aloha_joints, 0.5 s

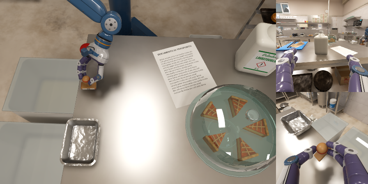R joints 154 67 112 56 78 35, 453 -607 93, 9 -71 -70, -99 -12 0, 23, tips 0 -21 146, 12 18 146, -12 19 147. L joints 144 67 99 51 -52 -55, 588 317 208, 62 -78 -5, -78 -62 -6, 126, tips 0 75 145, 12 -74 147, -12 -74 147. Torso joints 754. Camera 860 -714 776, -31 28 -91, 68 74 0
[2.517, 1.163, 1.734, 0.892, -0.907, -0.952, 1.00, 0.000, 0.075, 0.145, 0.012, -0.074, 0.147, -0.012, -0.074, 0.147, 2.680, 1.178, 1.948, 0.976, 1.356, 0.614, 0.18, 0.000, -0.021, 0.146, 0.012, 0.018, 0.146, -0.012, 0.019, 0.147, 0.754]

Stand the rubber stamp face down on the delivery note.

[2.520, 1.167, 1.737, 0.890, -0.903, -0.953, 1.00, 0.000, 0.075, 0.145, 0.012, -0.074, 0.147, -0.012, -0.074, 0.147, 2.663, 0.924, 2.099, 0.987, 1.146, 0.645, 0.06, 0.000, -0.013, 0.143, 0.012, 0.012, 0.144, -0.012, 0.011, 0.145, 0.754]
